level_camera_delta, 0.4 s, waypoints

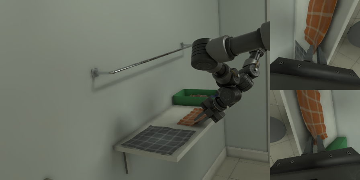R 359 491 1452, -76 62 20, -53 -77 36, 14. L 247 492 1283, -63 64 43, 53 76 -36, 14. Base. Camera 1339, -3 23 97, 99 12 0

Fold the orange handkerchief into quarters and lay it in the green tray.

R516489490500500500500 L515490490500500500500 B500500500
